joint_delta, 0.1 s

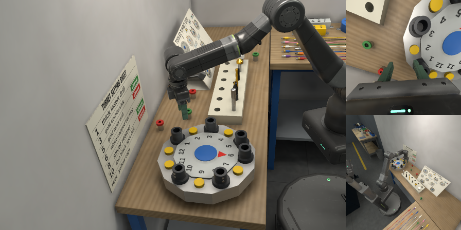R joints 1 48 55 0 78 -5, 684 -79 151, 0 0 -100, -7 100 0, 53. Torso joints 454. Base. Camera 781 919 895, -5 -80 -60, -98 16 -13

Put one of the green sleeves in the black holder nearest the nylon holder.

R543499512495492540500 B500500500
